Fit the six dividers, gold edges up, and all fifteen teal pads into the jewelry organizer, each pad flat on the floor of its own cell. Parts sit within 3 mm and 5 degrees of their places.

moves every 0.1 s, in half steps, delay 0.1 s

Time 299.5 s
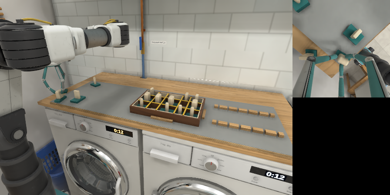C525 R380590468500600501484501401029t500479699i518510699m482511699e467516452

Rt500504500i496498500m504497500
Rt500504500i500501500m499500500
Rt500502499i496498498m504498498
Rt500506497i490494496m511494496
Rt500510496i484490494m517491494
Rt500511497i484491495
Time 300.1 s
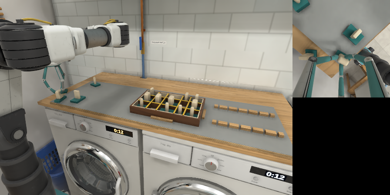C525 R380590468500600501484501401024t500483699i517509699m483509699e467516452

R498500498i484492495
Ri484493495
Rt500509497
hold
hold
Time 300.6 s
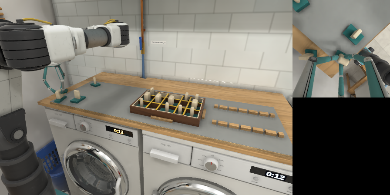C525 R380590468500600501484501401022t500484698i516508699m484509699e467516452

R498478498
R498454498
R498414498m516493495
R503390495
R543394489
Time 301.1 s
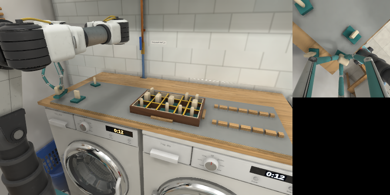C525 R380581468500600501484501401022t500484698i516509699m484509699e467513452

R590420480500502500500
R631454472498504500500
R653478466498506500500
R658492464498506500500
R659498466500506500500e621512364
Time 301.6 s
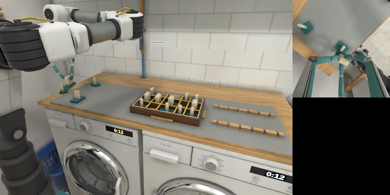C525 R402568463500600500482500402022t500484698i516509699m484509699e484507440

R659498466500506498500i483493494m517494494e613512353
R659498466498506498500e598512347
R659498466498508498500e583514344
R657498466498508498500e571516341
R657498466498508498500e557512342
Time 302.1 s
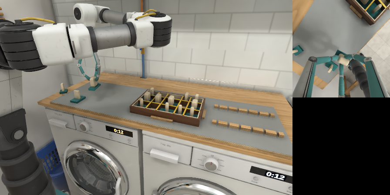C525 R437568456499600500477500403022t500484698i516509699m485510699e507509409

R659498466498508498500
R659498466500508498500
R659498466500508498500
R659498466500508498500
R659496466498508498500
